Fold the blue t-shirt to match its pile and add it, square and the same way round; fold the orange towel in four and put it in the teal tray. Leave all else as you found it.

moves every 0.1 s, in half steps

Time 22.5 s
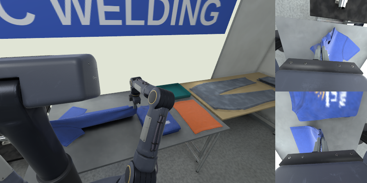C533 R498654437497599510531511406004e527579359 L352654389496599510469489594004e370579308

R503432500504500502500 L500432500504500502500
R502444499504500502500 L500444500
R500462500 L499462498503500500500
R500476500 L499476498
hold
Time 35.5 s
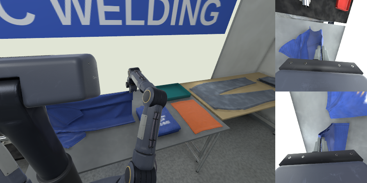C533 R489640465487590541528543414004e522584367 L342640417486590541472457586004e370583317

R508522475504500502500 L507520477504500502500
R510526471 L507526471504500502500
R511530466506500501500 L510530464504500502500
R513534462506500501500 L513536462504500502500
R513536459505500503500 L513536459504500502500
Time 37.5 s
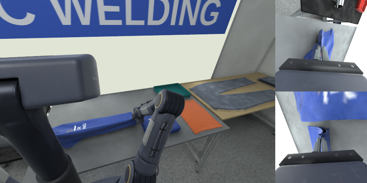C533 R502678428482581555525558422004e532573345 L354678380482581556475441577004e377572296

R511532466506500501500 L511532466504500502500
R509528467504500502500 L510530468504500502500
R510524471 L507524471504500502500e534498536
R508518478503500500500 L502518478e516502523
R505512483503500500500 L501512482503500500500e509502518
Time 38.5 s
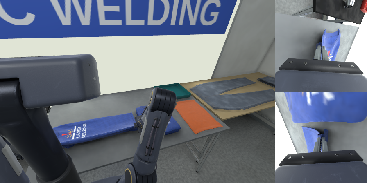C533 R504686419481579558524561425004e525572346 L357687372481579559476438575004e388571307

hold
hold
hold
hold
hold
R502498496503500500500 L501500494501500502500
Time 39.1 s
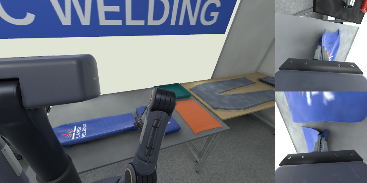C533 R504686419481579558524561425004e525572346 L357686372481579559476438575004e388571307

R502500490 L502502490
R505504483504500502500 L506504485503500500500
R505506481504500502500 L508506481506498501500
R508510478506500501500 L508508478507500502500
R508512478507500502500 L508510475505500503500
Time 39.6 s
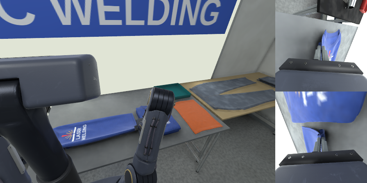C533 R506688415480577561524564427004e524572347 L359688367480576561477435573004e390571310

R508512478507500502500 L507512477504500502500
R508514478507500502500 L507514477504498502500
R506516479 L505516478506500501500
R505516481504500502500 L505516481507500502500
R506518482507500502500 L506518482
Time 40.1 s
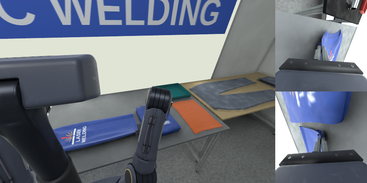C533 R507692410479574564523567430004e522574351 L360692363479574564477432570004e391573317

R506520482507500502500 L506520482504500502500
R504520486506500501500 L504520486507500502500
R503518487504500502500 L503520487
R502514490504500502500 L502514490504500502500
R502508493 L502510493
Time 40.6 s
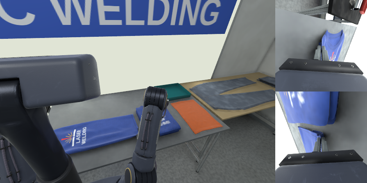C533 R508697407478570567522571433004e521578359 L361697359478571567478429567004e390579327

hold
R500500497
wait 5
R502498499500500500519 L500498497500500500518
hold
hold
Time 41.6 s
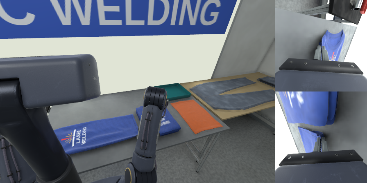C533 R508698407478571567522571433004e521578360 L361698359478571567478429567004e389580328

hold
hold
R499500498
R499498496500500500504 L501498494500500500505
R502492490 L502494490
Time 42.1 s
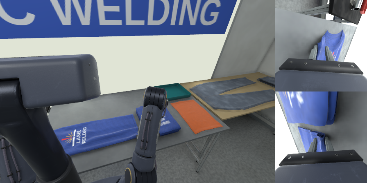C533 R508698407478571567522571433027e521578360 L361698359478571567478429567027e389580328

R506486482499500498500 L505488481499500498500
R509482472496500498500 L509482472497500497500
R509480467494500499500 L510478468496500498500
R511478466494500499500 L509476467496500498500
R510480468496500498500 L509478470496500498500
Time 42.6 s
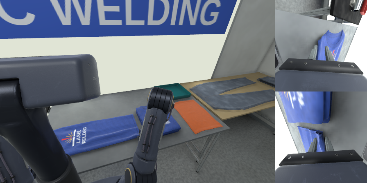C533 R510694401478573565522569431027e525574349 L363694353478572565477431569027e389574316

R507482474496500498500 L507484474496500498500
R505488481 L506488482
L502494490
hold
L499500498
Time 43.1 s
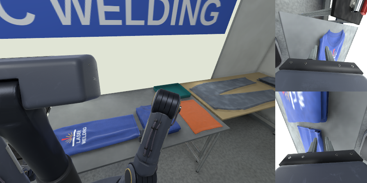C533 R511691397479574564523567429027e528571342 L365691349479574564477433570027e389570308

hold
R499498498 L502498499
R496494501500498497500 L503496500499498498500
R491490502498494494503 L507492502499496496503
R484486505497492493500 L508488504499492493500
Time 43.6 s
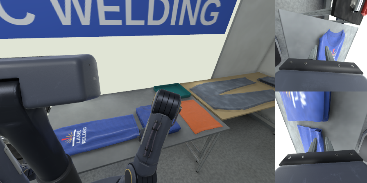C533 R510690397479576562527565429027e527571340 L365690349480575563474434570027e390570305

R478484508495488491507 L513484507498488491506
R469478512494484487500 L520478509496484488500
R459472515495480484505 L527474514495480484505
R450468517492476481500 L532472518495476481500
R443468518491474479505 L538472521495474478505
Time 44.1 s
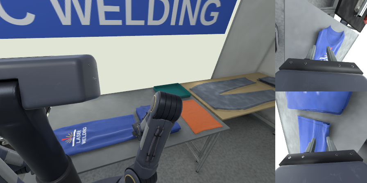C533 R500684402481582554547556432043e525568333 L372684353480580556453442566043e395566292

R439472521491472479500 L542474523495474478500
R438476522491472476505 L542478523494474477505
R435480524491472476500 L544482526494474477500
R434486523491472479503 L544490526495472478504
R432494524489468480500 L547494526495470481500
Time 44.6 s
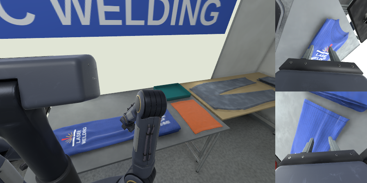C533 R483679408486590542573538443051e513567335 L383680360483586547427457554052e405564290

R430500525490468485503 L548498528496470483500
R429502524488468489500 L547500529496470483500
R428502522488466489500 L548502528495470484505
R426502523488464489500 L549502529496470485500
R425502525490466490505 L552502530496468485500
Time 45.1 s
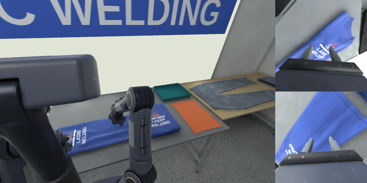C533 R466680414486595529590524463054e504571347 L394680367484590540411469534057e421566299

R425504525490466490500 L551504531496468485500
R422506524488466489503 L553504534495468484505
R423508526490466488500 L553506534495468484500
R419510527490466488500 L556508534495468484503
R420512526490466490500e441546548 L556512534496470485500
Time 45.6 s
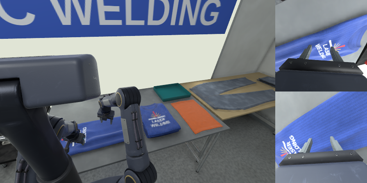C533 R443682421490599514599511494062e492580361 L410682378486594530401484504065e436571307

R419514527490466490505 L557514536496468485500
R419518527490468490500 L557516536496468485500
R422520524491468489500 L556516534496470485504
R431520522492472491500 L551518531497474487500e537534530
R441516519494476492503 L543516527497478490500e531530526
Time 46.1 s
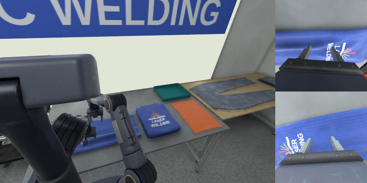C533 R425687428497600504598502520067e475596372 L423687386490597524402495480069e448580315

R453514515495482494500 L533512522498484491500e522524524
R463512512496486495500 L525508516499488493500
R477508506497492497500 L518506509499492496500
R485504504499494498500 L512504506500494497500
hold
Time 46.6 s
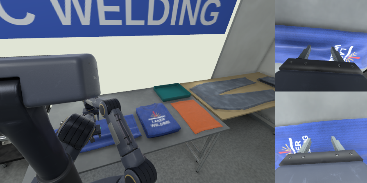C533 R416690431501600500595499531070e467607376 L429689391493597521405500469069e453584319

hold
hold
R502512499 L500512497
R502526499 L502526496
R503538500 L502536496
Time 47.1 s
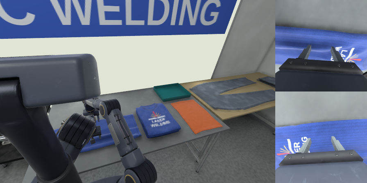C533 R416693431501600500595499531070e467608377 L429693390493597521405500469069e453585320

R503540500500502503500 L503542495
R503540500 L503540495
R502532499 L503530495
R500516497 L503516497
R500504497 L500506497
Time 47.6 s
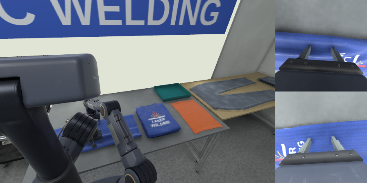C533 R417701431500600500595501530070e466612379 L430701390493597521405500469069e453588325

hold
hold
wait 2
R500502500 L500500500
R500506500 L500502500
R500508497
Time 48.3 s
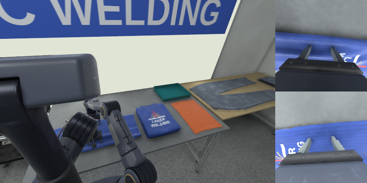C533 R417702432499600500595501530070e466612379 L430701390493597521405500469069e453588325

R500508497 L502502499
R500508497 L500504500
hold
hold
R500506497500500500492 L500502497500500500493
hold
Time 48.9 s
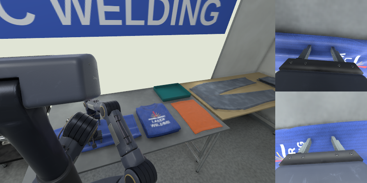C533 R417702432500600500595500530070e466613379 L430702390493597521405500469069e453588326

L499504498
hold
R500506497500500500497
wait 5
R500508497500500500503
hold
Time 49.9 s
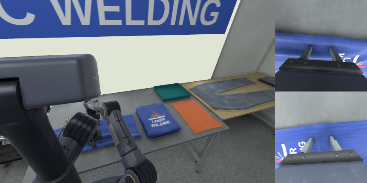C533 R417702432499600501595500530060e466612379 L430702390493597521405500469062e453588326

R502506496
hold
R500506497499500498497
hold
hold
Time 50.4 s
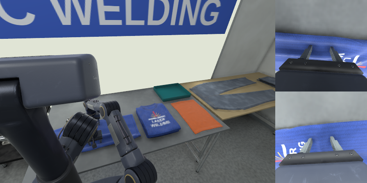C533 R417702432500600500595500530063e466613379 L430702390493597521405500469062e453588326

R503508497500500500509
hold
R503506497
hold
hold
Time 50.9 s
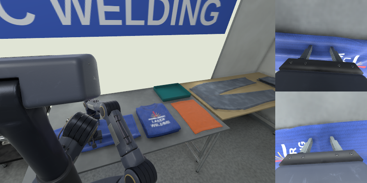C533 R417702432500600500595500530061e466613379 L430702390493597521405500469062e453588326

hold
R500508497
hold
hold
hold
R502506496
hold
hold
hold
hold
R503508497
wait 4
R502506496
hold
hold
R500508497
hold
hold
hold
R503506497
hold
hold
R502508496
hold
hold
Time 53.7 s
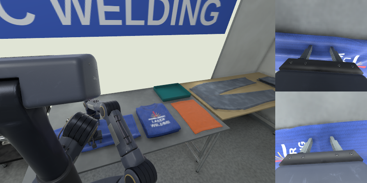C533 R417702432500600501595500530061e466613379 L430702390493597521405500469062e453588326

R502506496500500500492 L500504500500500500490
hold
hold
R502508499499500498497
hold
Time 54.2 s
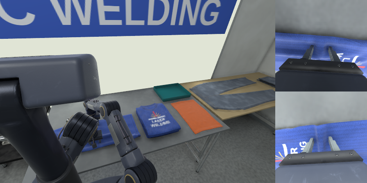C533 R417702432500600500595500530051e466612379 L430702390493597521405500469052e453589326

R500506497 L500504497
R500506497500500500493 L500504497500502500492
hold
hold
R503508497
R503508497500500500490 L500506497500500500490
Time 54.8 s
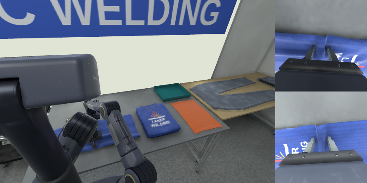C533 R417702432500600500595500530044e466613379 L430702390493597522405500470044e452588326

R503506497
L499504496
hold
R500508497500500500492 L500504497498500501492
hold
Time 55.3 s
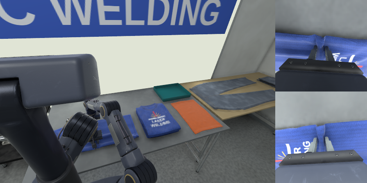C533 R417702432499600501595500530027e466612379 L430702390493597521405500470027e453588326

L500506497
R502506496
R502506496499500498490 L500504497499500498490
hold
R500508497
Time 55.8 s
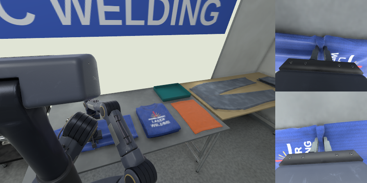C533 R417702431500600500595500530018e466613379 L430702390493598521405500470018e452588326

hold
R502508499500498500491 L500504497500500500491
hold
R503506497500500500495 L500506497500500500494
R503508497500500500495 L500504497500500500494
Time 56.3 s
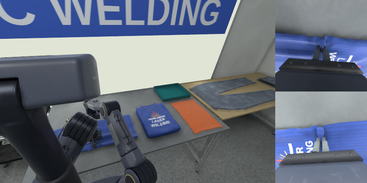C533 R416702432499600501595501531007e466613379 L430702390493598521405500469009e452588326

L500504497500500500495
R503506497499500498500 L502504499500500500495
hold
hold
R503508497
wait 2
R503502497 L500500497
R503496497 L500494497
